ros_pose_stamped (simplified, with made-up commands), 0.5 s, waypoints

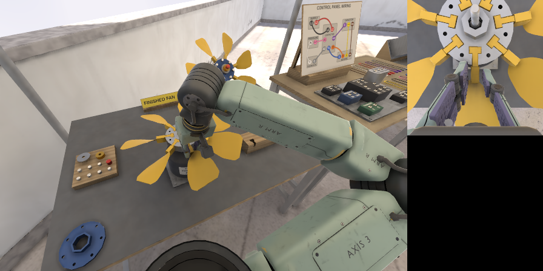R 580 7 187, 32 12 -94, 34 -94 -1, 23. Base. Camera 238 -6 559, 72 -5 -69, -7 -100 0
pose: {position: {x: 0.5802, y: 0.0072, z: 0.1873}, orientation: {x: -0.970, y: -0.170, z: -0.168, w: 0.032}}
gripper: {position: 0.0232}
base: {forward: 0.0000, left: 0.0000, turn_left: 0.000}

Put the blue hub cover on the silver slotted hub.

pose: {position: {x: 0.5797, y: 0.0072, z: 0.2575}, orientation: {x: -0.971, y: -0.170, z: -0.167, w: 0.031}}
base: {forward: 0.0001, left: -0.0001, turn_left: 0.000}
